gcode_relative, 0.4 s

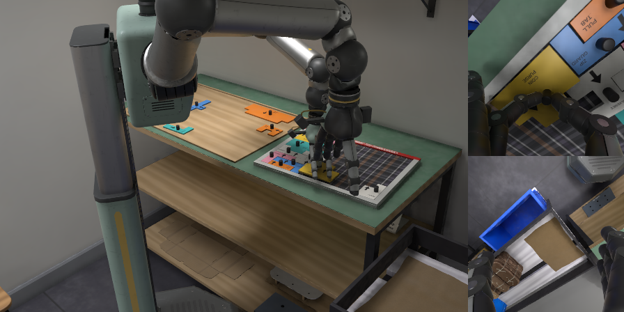R 382 -501 339, 0 0 -100, 0 100 0, 126, tips 0 -75 145, 23 74 147, 0 74 147, -23 74 147. L 525 10 51, 0 -4 -100, 15 99 -4, 7, tips 0 14 144, 23 -85 143, 0 -11 146, -23 -78 145. Base. Camera 13 -1349 873, 15 86 -48, 98 -20 -5

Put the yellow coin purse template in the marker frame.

T2 G91 G1 X-0.1 Y-0.8 Z-4.6 A-0.2 B0.5 C0.5 S0.0
